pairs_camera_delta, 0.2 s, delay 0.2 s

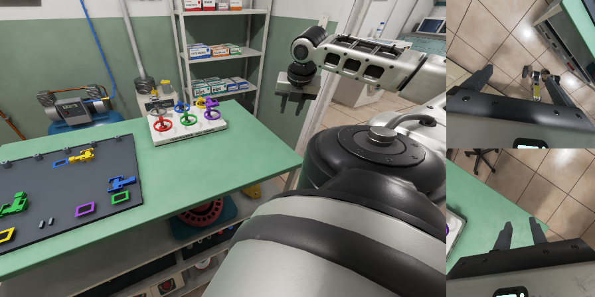R 219 -125 579, 12 52 84, 94 22 -27, 36. L -517 268 16, 0 77 64, 57 -52 63, 110. Base. Head -55 40. Camera 1285, 0 -77 -64

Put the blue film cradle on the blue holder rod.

R: position x=-102 y=+14 z=-9 rotation rx=+1.1 ry=+7.6 rz=+6.1 | L: position x=+0 y=+0 z=+0 | base forward=+0 left=+0 turn_left=+0.0
